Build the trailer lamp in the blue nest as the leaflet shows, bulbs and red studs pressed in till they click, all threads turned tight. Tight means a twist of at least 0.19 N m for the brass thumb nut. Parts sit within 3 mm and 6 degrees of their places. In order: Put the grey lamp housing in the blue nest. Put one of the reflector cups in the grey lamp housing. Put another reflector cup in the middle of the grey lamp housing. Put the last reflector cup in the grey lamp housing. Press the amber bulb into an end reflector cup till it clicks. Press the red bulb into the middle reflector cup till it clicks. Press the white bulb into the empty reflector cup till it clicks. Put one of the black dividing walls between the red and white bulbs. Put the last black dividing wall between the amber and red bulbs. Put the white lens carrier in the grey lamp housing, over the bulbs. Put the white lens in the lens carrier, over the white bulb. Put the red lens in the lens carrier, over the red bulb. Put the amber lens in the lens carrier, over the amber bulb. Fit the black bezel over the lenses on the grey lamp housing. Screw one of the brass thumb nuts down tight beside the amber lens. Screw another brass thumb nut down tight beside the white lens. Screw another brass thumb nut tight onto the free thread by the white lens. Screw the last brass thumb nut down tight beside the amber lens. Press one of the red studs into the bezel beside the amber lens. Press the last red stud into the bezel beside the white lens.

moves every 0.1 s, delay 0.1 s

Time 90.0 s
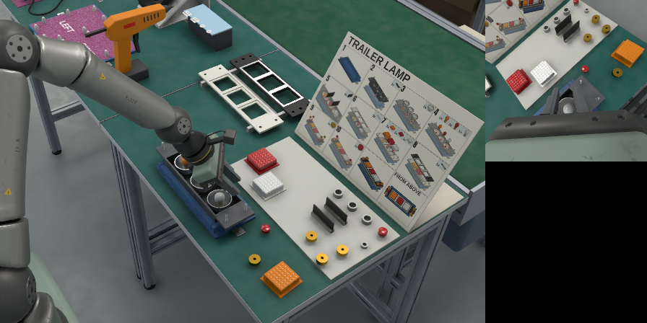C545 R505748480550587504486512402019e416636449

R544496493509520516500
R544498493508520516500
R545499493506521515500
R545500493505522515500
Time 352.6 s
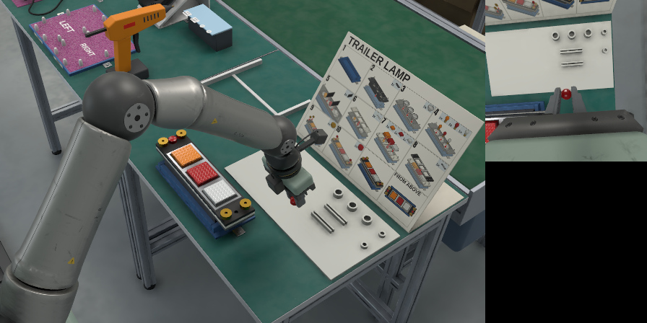C545 R527744467524596517557500418020e453633414

R452498503
R456501503
R462503502
R474505501
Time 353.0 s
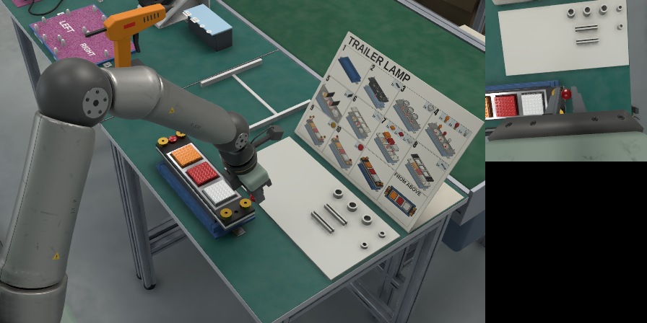C545 R507743469525595517556500417020e441628413

R486506501
R495505501
hold
hold
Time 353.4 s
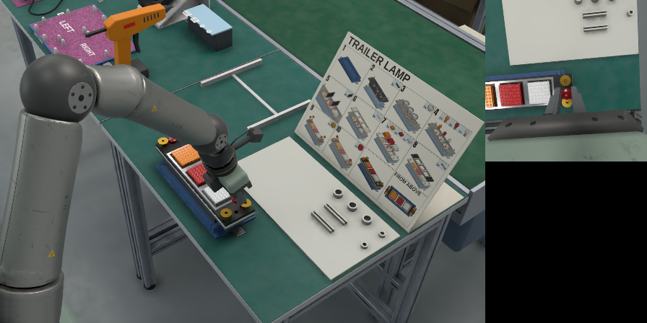C545 R501745469525596516556500417020e439628414

hold
hold
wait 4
R500510500499500501500
R500520500
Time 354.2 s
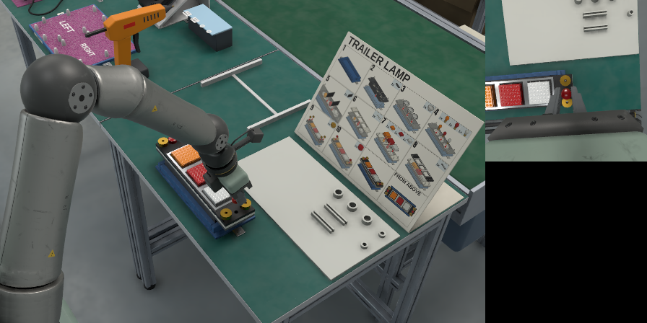C545 R501746469524596516556500417020e439628414

R500519501
R499514500500500501500
R500510500
R500508500
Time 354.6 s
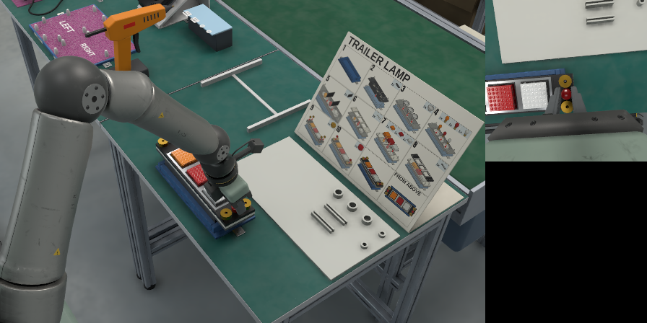C545 R501754469523596516556500417020e443632418

R499504500
hold
hold
hold
